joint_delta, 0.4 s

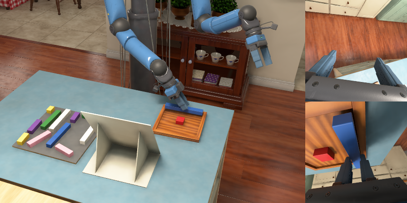R joints -27 12 69 26 -53 -47, 516 95 53, 27 53 -80, -89 45 0, 22. L joints 20 14 110 0 -84 -155, 599 403 295, 60 22 -77, 61 -74 27, 94. Torso joints 801. Base. Camera 1862 -331 1031, -81 16 -56, 18 98 2

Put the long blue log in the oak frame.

R499506480504513494495 B500500500
